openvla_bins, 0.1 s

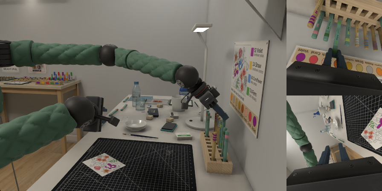R -146 73 815, 15 13 98, -6 99 -12, 28. L 311 78 860, 70 72 4, 17 -22 96, 15. Base. Camera 457, 0 -97 -22

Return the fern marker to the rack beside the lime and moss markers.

128 128 128 128 128 128 66 129 128 128 128 128 128 1 128 128 128
